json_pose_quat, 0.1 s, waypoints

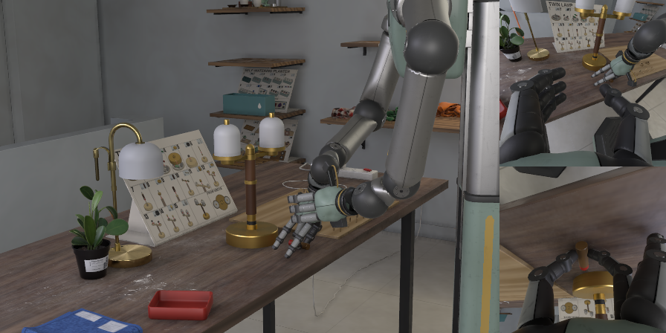R 360 16 19, 27 -20 -94, 55 83 -2, 12, tips 0 -16 144, 23 95 135, 0 14 146, -23 95 136. L 324 304 202, 61 -74 -27, -77 -64 1, 52, tips 0 36 145, 23 -34 147, 0 -34 147, -23 -34 147. Base. Camera 194 1964 653, 15 -97 -21, -99 -15 -2
{"right": {"position": [0.360, 0.016, 0.019], "rotation": [0.159, 0.284, 0.944, -0.060], "gripper": 0.012, "thumb": [0.000, -0.016, 0.144], "index": [0.023, 0.095, 0.135], "middle": [0.000, 0.014, 0.146], "ring": [-0.023, 0.095, 0.136]}, "left": {"position": [0.324, 0.304, 0.202], "rotation": [0.258, 0.722, -0.337, 0.546], "gripper": 0.052, "thumb": [0.000, 0.036, 0.145], "index": [0.023, -0.034, 0.147], "middle": [0.000, -0.034, 0.147], "ring": [-0.023, -0.034, 0.147]}, "base": [0.000, 0.000, 0.000]}

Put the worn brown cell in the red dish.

{"right": {"position": [0.360, 0.016, 0.053], "gripper": 0.000, "thumb": [0.000, -0.010, 0.142], "index": [0.023, 0.085, 0.142], "middle": [0.000, 0.005, 0.143], "ring": [-0.023, 0.083, 0.143]}, "left": {"position": [0.324, 0.303, 0.202], "rotation": [0.259, 0.722, -0.338, 0.546], "gripper": 0.053, "thumb": [0.000, 0.037, 0.145], "ring": [-0.023, -0.035, 0.146]}}
